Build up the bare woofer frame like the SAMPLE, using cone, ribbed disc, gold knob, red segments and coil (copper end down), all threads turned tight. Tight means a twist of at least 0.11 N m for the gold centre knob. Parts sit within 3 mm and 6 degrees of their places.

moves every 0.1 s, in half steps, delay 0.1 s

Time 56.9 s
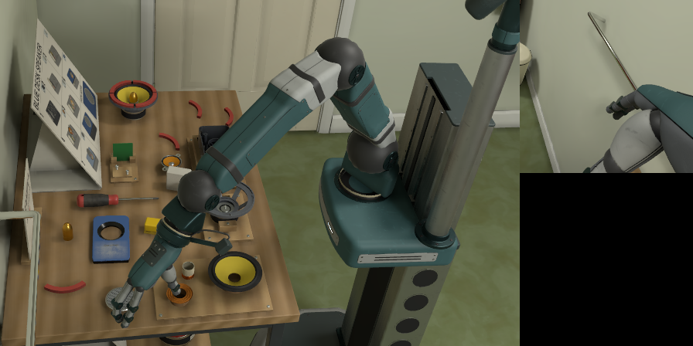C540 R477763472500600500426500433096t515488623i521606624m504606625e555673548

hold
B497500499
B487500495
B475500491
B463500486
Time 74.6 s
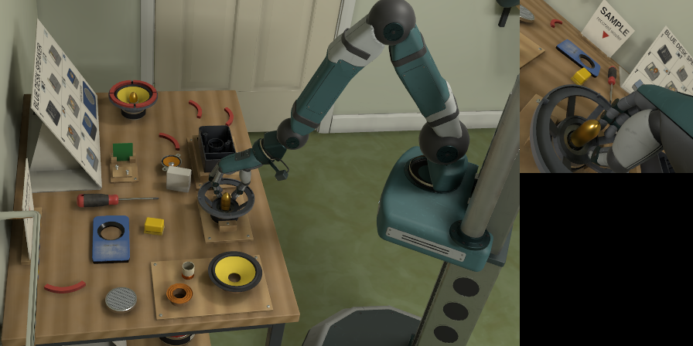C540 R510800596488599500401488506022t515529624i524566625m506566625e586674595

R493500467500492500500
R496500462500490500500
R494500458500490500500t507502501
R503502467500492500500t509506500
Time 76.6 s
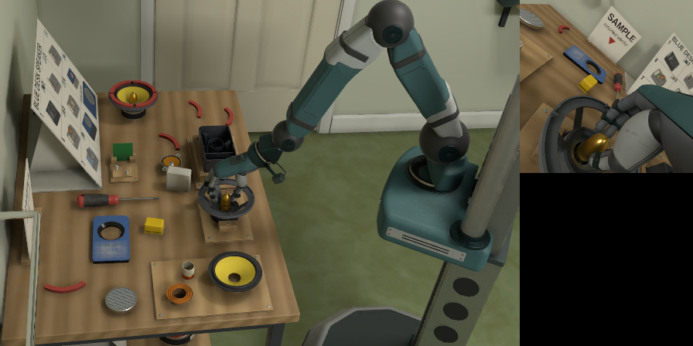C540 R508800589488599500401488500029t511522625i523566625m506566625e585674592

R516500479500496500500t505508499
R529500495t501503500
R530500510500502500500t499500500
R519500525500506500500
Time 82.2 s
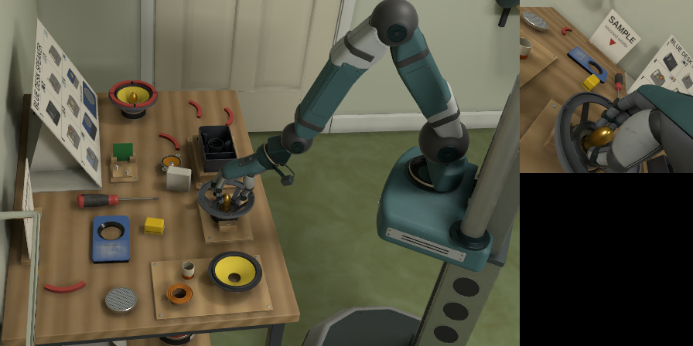C540 R513800591487599500401487502028t516528624i525571626m507570626e588673594

R485502526i498490499m500499500
R474502508i499491499m500501501
R470500492500498500500i500498500
R480498477500494500500i500501500
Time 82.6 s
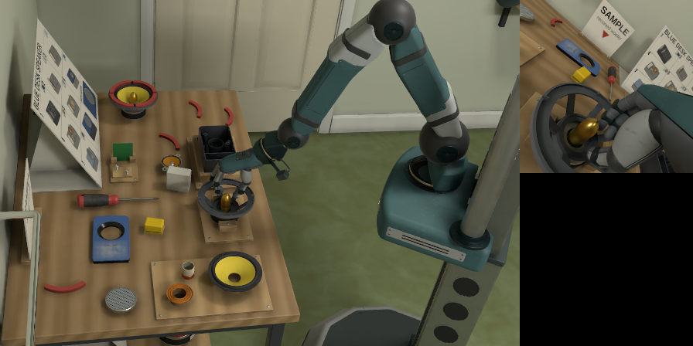C540 R510801596488599501401488505022t515528624i523565625m506565625e586674596

R493498467500492500500m500501500
R498500460500492500500
R494500458500492500500
R503502467500494500500t507506500
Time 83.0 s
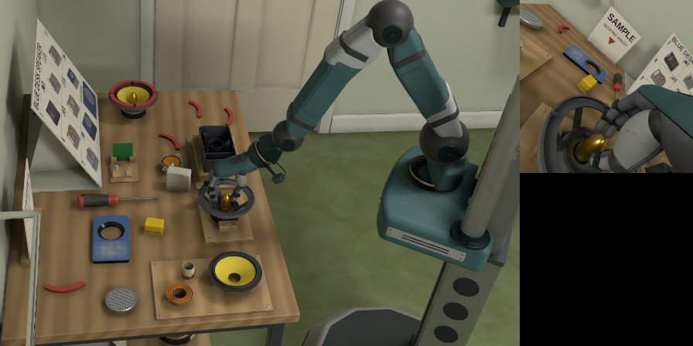C540 R508800589488599500401488499029t510522625i523566625m506566625e585674593

R516502479499496502500t506508499
R529500495t503504499
R531498509500502500500t500501500
R517500523500506500500t498499500
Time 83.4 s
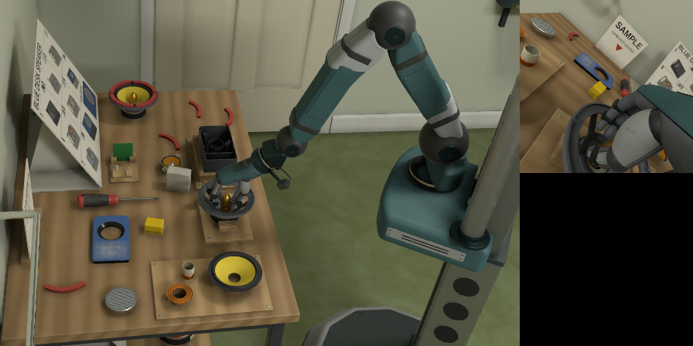C540 R511801585488599500401488497022t517529624i523566625m506566625e586673592

R506502532500508500500
R494502528t499499500m499494498
R485500513m499492498
R488500506m500494498
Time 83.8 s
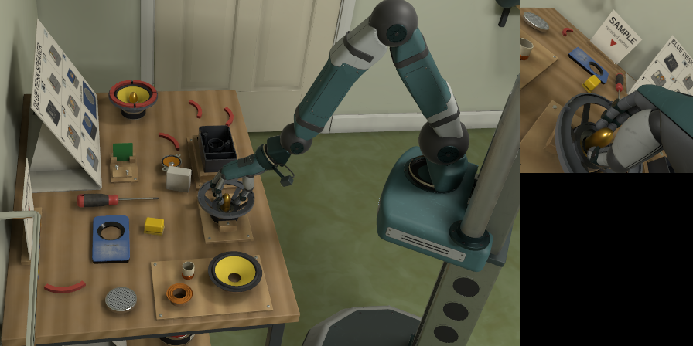C540 R512800590487599500401487501026t515528624i524568626m507570626e587673593

R495500504i500499500m500498500
Rm500501500
R499500502m500502501
R499500504500502500500
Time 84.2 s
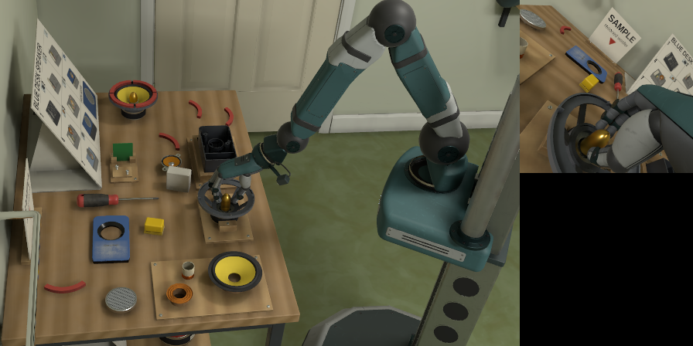C540 R511800591487599500401487501023t515527624i524566625m506565625e586673594

R502500524498506499500
R502500540498510499500
R491500525
R478500499500498500500
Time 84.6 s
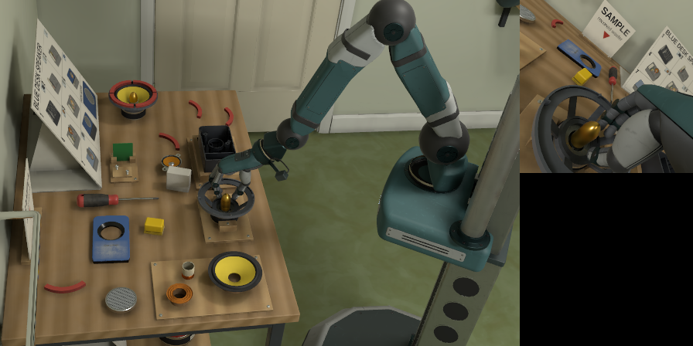C540 R510800596488599500401488506024t515527624i524566625m506566625e586674596

R483500477501494498500
R493500467500492500500
R495498461500490500500
R494500458500490500500t506503500
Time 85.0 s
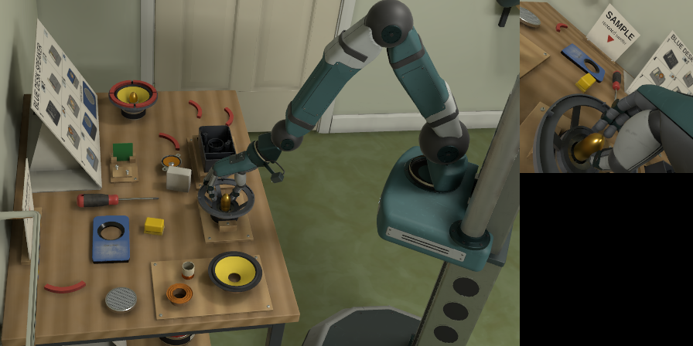C540 R508800591488599500401488501028t509524624i524566625m506566625e585674594

R504500465499494502500t509507500
R516500479499496502500t507510499
R528500496t502505500
R530500510500502500500t499500500
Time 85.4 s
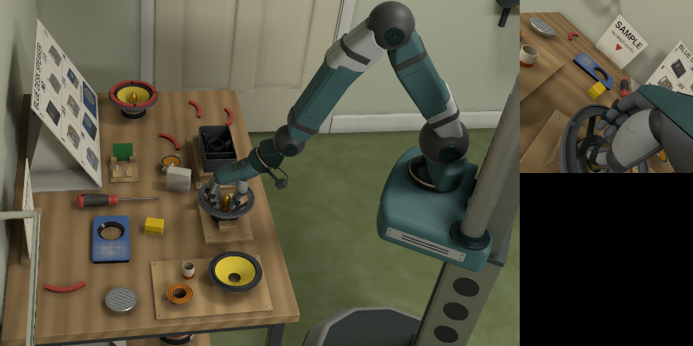C540 R510800585488599500401488497023t517528624i524566625m506566625e586674592

R517500523500506500500
R509500535500508500500
R508502542498510499500t499499500m499495498
R508502542498510499500m499493498
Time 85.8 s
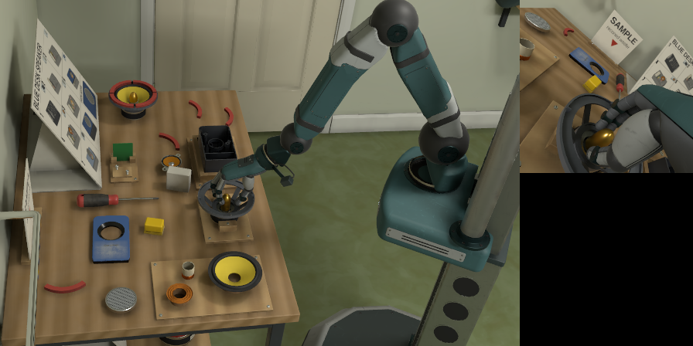C540 R513800590487599500401487501027t516528624i524569626m507571627e588673593

R498502536501508498500m500494498
R485502526i498491498m500499500
R474502508i499492498m500501500
R472500491500498500500i500498500
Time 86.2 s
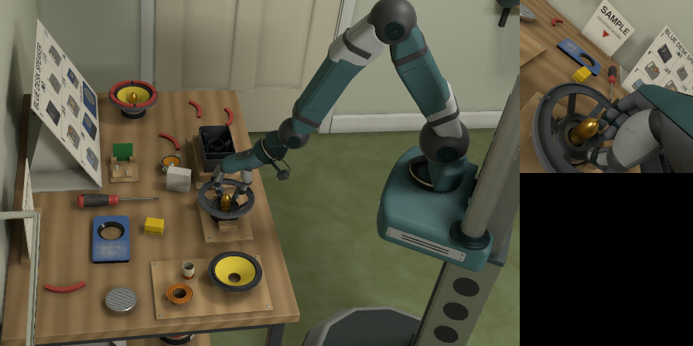C540 R511800596488599501401488506023t515527624i524566625m506565625e587673596

R483500477500494500500i500501500
R493500467500492500500
R495498461500492500500
R493500460499492502500t506503500
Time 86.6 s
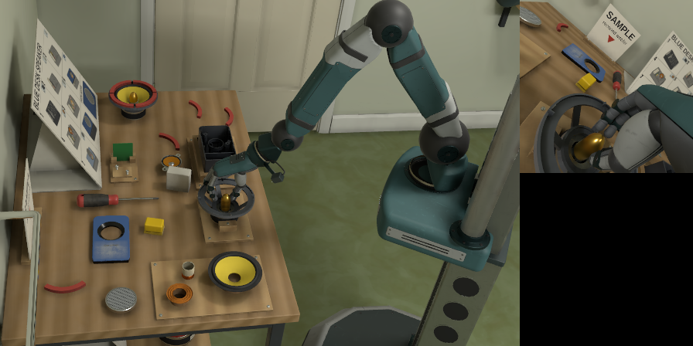C540 R508800591489599500401489501028t509523625i524565625m506566625e585674594

R503500467499494502500t509507499
R517500478500496500500t507509499
R528500494t502505499
R528500509500502500500t499501500
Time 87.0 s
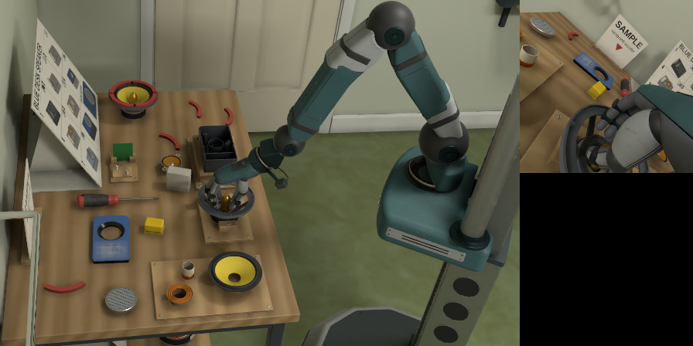C540 R511800585488599500401488497022t517529624i524566625m506566625e586673592

R517500523500506500500t498499500
R509500535500508500500m500499500
R508502542500510500500
R509502545500510500500m499493498
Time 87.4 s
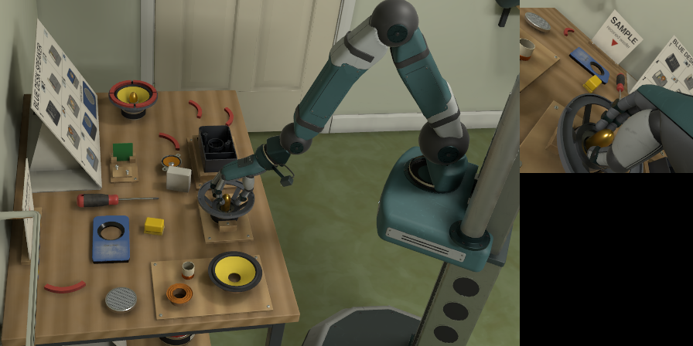C540 R513800590488599500401488501027t516528624i524568625m507572627e588673593

R498502539501508498500m500493498
R485502529501506498500i498492499m500498499
R474502508500502500500i499493499
R470500490500498500500i500498500
